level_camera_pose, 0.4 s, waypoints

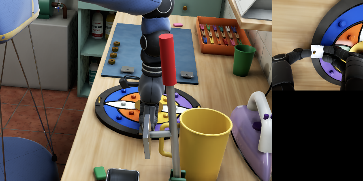R 76 664 1048, 0 100 0, 6 0 100, 31, tips 0 -29 158, 15 25 160, -15 25 160. Base. Camera 1522, 3 46 89, 100 -7 0
R519666512500600500506500600031t500500500i500500500m500500500 B500500500

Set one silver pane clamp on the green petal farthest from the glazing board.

R519666512499600500506500600041t500495500i500505500m500505500
